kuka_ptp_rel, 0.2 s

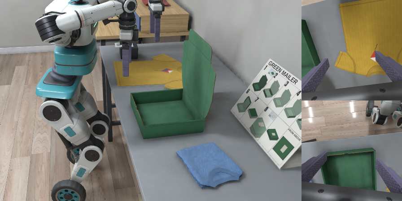R joints -7 112 30 113 -61 99 -147, 340 -378 256, 0 0 -100, 0 100 0, 128. L joints 121 9 -96 77 -61 95 -102, 452 -1 269, 2 -1 -100, -19 98 -2, 122. Torso joints 307. Base. Camera 440 -1638 824, 0 87 -50, 100 2 3

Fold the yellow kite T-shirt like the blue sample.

L: PTP_REL {A1 -0.11, A2 0.90, A3 -1.28, A4 0.29, A5 -0.45, A6 -1.45, A7 6.74}
L: GRIP(119.0)
